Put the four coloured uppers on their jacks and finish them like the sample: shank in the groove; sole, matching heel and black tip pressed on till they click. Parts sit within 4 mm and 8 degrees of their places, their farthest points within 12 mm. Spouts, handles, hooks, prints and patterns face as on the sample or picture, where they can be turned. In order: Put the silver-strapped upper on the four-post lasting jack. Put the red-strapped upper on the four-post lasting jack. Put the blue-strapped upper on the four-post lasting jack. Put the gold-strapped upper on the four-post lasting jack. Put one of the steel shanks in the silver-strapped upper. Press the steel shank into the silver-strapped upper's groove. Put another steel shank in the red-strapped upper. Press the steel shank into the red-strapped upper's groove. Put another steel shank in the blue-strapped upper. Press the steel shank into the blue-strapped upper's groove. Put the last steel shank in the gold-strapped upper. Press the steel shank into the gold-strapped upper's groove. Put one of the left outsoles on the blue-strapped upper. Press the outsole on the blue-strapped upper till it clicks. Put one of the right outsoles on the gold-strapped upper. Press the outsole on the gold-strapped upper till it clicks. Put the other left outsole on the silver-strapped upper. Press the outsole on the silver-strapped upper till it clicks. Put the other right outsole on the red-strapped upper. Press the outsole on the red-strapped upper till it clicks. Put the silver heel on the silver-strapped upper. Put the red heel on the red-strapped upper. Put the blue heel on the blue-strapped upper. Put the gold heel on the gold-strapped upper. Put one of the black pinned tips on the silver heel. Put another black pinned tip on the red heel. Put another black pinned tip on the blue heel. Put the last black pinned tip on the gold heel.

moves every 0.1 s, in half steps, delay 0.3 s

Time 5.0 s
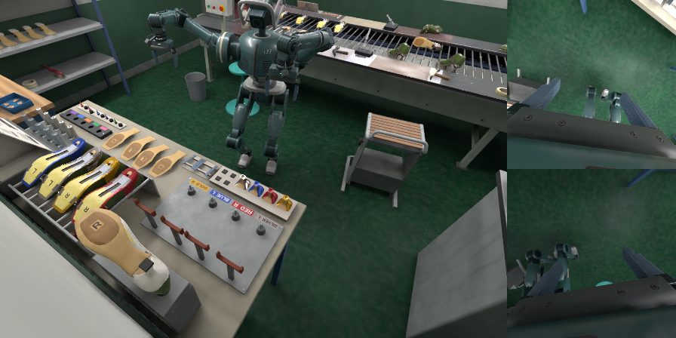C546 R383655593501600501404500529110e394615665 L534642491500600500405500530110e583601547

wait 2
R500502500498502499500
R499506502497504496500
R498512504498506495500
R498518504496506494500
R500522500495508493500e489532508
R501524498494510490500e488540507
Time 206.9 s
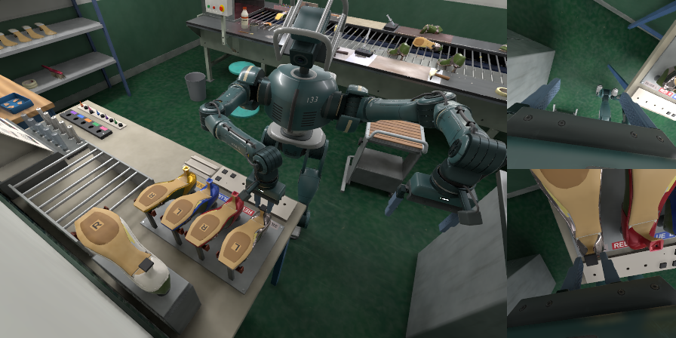C546 R514670365499600500414499552033e470624425 L601629330500600500406501535110e631594397

R438514579
R436526582e407514559
R438532581e417514562
R438532583e424516565
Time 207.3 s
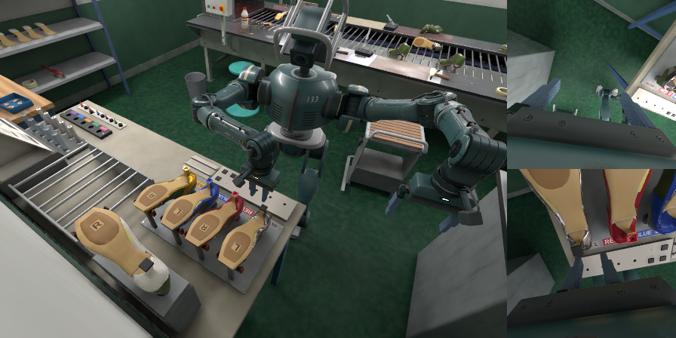C546 R508664373499600500414499552033e461620430 L601630330500600500406500535110e631594397

R438532583
R438532583
R438532581
R437532580
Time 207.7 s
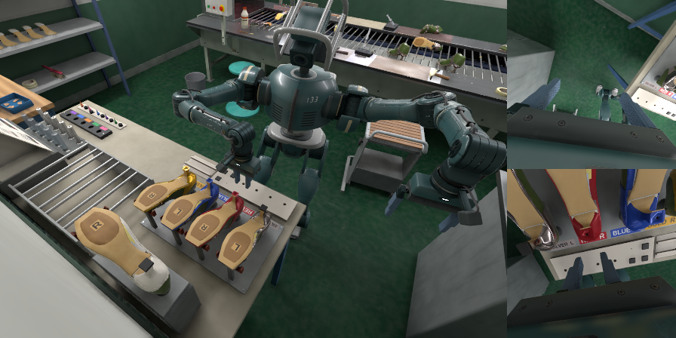C546 R495669391500600500414500552033e442623444 L601630330500600500406500535110e631594397

R437532580
R439536580
R446552570
R458566555e480518575
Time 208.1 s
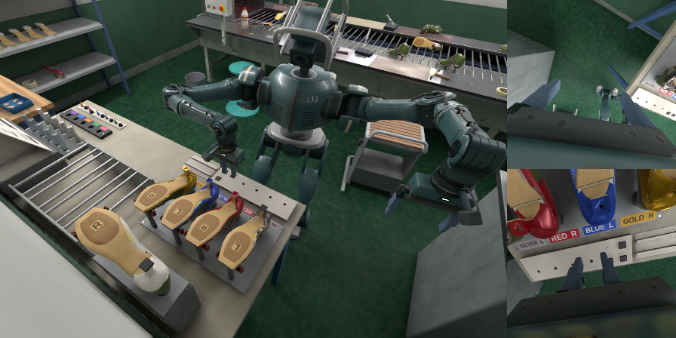C546 R481676409500600500414500552033e429628462 L601629330500600500406500535110e631594397

R475568533
R489556513
R498534504
R500512500
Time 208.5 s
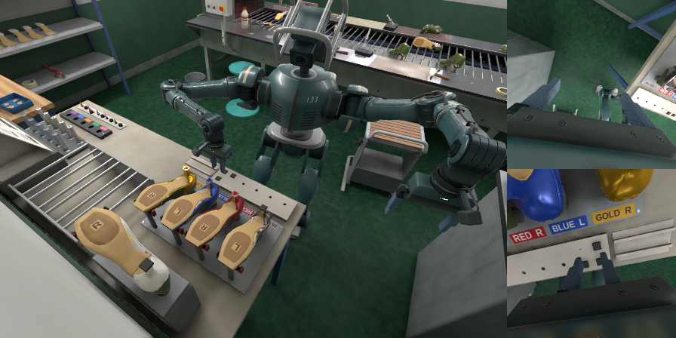C546 R470687424500600501414500552033e422633482 L601629330500600500406500535110e631594397

hold
hold
R501514498
R501528498
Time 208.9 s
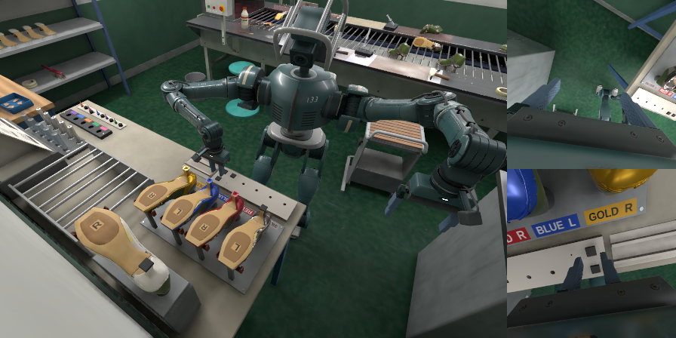C546 R469695426500600501414500552033e421635484 L601629330500600500406500535110e631594397

R500530500
R500526500
R500524500
R500520500
